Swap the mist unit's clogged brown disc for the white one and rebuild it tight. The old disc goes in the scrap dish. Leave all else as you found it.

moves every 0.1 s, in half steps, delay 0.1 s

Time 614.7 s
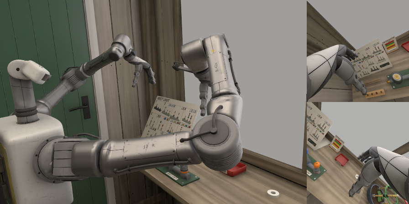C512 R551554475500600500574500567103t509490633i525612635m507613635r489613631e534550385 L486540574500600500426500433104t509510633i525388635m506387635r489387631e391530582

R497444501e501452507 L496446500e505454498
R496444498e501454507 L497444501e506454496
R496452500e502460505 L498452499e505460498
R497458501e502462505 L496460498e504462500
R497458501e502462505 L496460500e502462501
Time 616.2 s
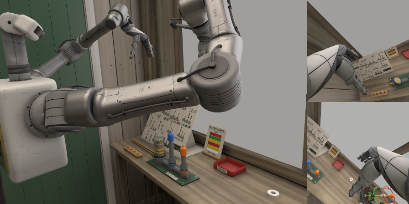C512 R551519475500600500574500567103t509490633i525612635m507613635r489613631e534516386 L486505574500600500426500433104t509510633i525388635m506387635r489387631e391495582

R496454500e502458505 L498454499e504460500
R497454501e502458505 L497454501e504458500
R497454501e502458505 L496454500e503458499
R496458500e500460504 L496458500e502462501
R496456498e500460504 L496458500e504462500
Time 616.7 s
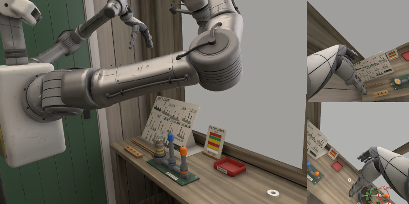C512 R551507475500600500574500567103t509490633i525612635m507613635r489613631e534504386 L486493574500600500426500433104t509510633i525388635m506387635r489387631e391483582

R496458498e502462505 L496460498e504464500
R496464500e503466503 L496466498e502466501
R496476500e502472501 L496476500e501472503
R497486501 L496486500
hold
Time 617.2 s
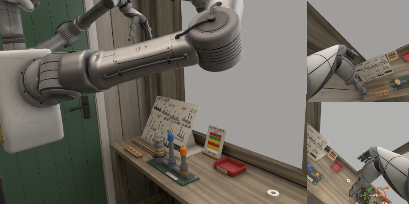C512 R551498475500600500574500567103t509490633i525612635m507613635r489613631e534494385 L486484574500600500426500433104t509510633i525388635m506387635r489387631e391474582

hold
R496496498 L497496501
L496496500
hold
hold
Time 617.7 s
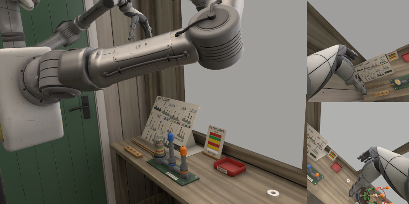C512 R551497475500600500574500567103t509490633i525612635m507613635r489613631e534494385 L486484574500600500426500433104t509510633i525388635m506387635r489387631e391473582

L497504501500502500500
L499518502499504502500
L501532503499508502500e508532510
L503546503498510504500e511546514
L503562503500514504500e510560516
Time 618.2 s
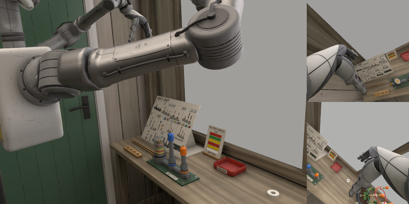C512 R551497475500600500574500567103t509490633i525612635m507613635r489613631e534494385 L486487574499600500424499435104t509510633i525388635m506387635r489387631e391476583

L502574501498516504500e506568516
L500586500498518505500e506580516
L497594501498520505500e504592515
L493604501497522503500e496604514
L487610499495524502500e491614511
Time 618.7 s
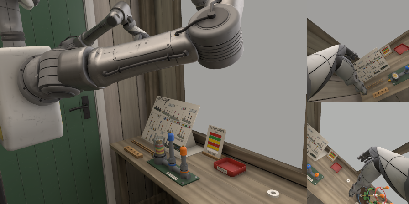C512 R551497475500600500574500567103t509490633i525612635m507613635r489613631e534493385 L487508575494600499415495448104t509510633i525388635m507387635r489387631e392495588

L481614498495524502500e482624505
L476616496496522500500e477626498
L468618492495522498500e467628492
L461616493495520496500e457632483
L454610495496518494500e451630473
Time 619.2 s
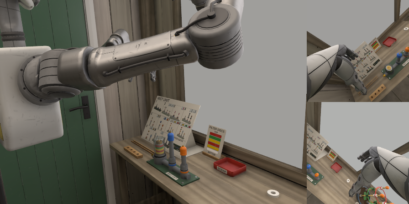C512 R551497475500600500574500567103t509490633i525612635m507613635r489613631e534493385 L483539574494600496406493468104t509510633i525388635m507387635r489387631e385527589

L448606494496514494500e441626465
L442604493496512494500e436620458
L436596495498510495500e433612450
L431590497499506493500e427602443
L427582498501504494500e424590439
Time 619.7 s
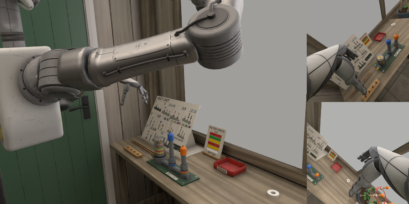C512 R551497475500600500574500567103t509490633i525612635m507613635r489613631e534494385 L469568572499600494402498481104t509510633i525388635m506387635r489387631e368560579

L427574498502502495500e428578437
L426566499503500497500e430566436
L428558498505498498500e434556437
L430550499505498498500e437546441
L435542499504498500500e444536444
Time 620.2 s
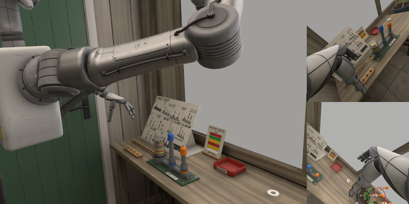C512 R551497475500600500574500567103t509490633i525612635m507613635r489613631e534493385 L450587572505600496402504482104t509510633i525388635m506387635r489387631e347581561

L441536500504496500500e454526451
L450528499504496502500e461520460
L461520498504498502500e472514470
L472514498504498502500e481508478
L483508499e492504490
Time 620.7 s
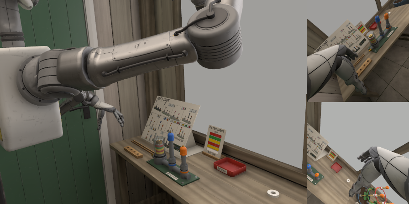C512 R551497475500600500574500567103t509490633i525612635m507613635r489613631e534493385 L436596572506600500402506480104t509510633i525388635m506387635r489387631e334588548

Le499502497
hold
L498498499
hold
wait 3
L496496498
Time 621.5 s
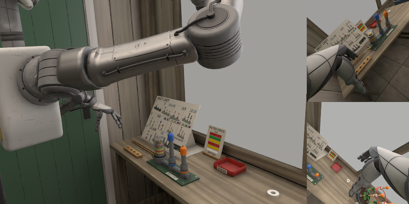C512 R551497475500600500574500567103t509490633i525612635m507613635r489613631e534493385 L434597572505600501402505479104t509510633i525388635m506387635r489387631e332589547

hold
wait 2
R497498501
R494502508504500502500
R488508521508500506500
R482516536513500510500e505512513
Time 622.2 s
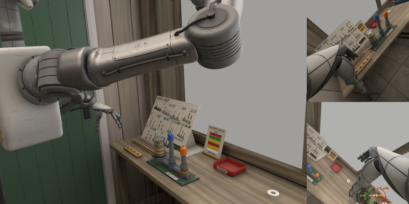C512 R550497476499600501574500567103t509490633i525612635m507613635r489613631e534494386 L434597572505600501402505479104t509510633i525388635m506387635r489387631e332589547

R474524552519500517500e507518519
R464530569525500522500e509526524
R452536582530502531500e510536526
R440540589533502539500e509538528
R430538596537504550500e508544530
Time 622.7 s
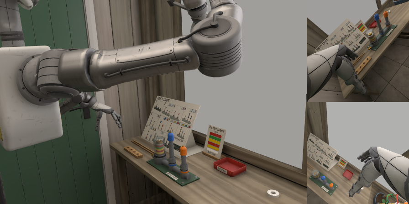C512 R542505492481596519574501567103t509490633i525612635m506613635r489613631e536499390 L434597572505600501402505479104t509510633i525388635m506387635r489387631e332589547

R418534599541508560500e508558530
R409528599541512574500e507568534
R405520598540514586500e503570537
R405514593537516598500e500578539
R411504585534518610500e495580540
